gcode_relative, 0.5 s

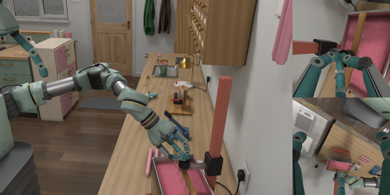R 296 -109 1558, 0 0 -100, 0 100 0, 142, tips 0 -82 147, 71 41 147, -71 41 147. L 711 99 1229, 70 -13 -70, -50 -79 -36, 0, tips 0 3 145, 5 -5 146, -5 -5 146. Camera 651 -596 1746, -9 91 -41, 99 10 2

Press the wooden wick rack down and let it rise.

T1 G91 G1 X-0.5 Y0.0 Z0.1
T2 G91 G1 X-1.1 Y0.2 Z113.5 A0.0 B0.0 C0.0 S35.2
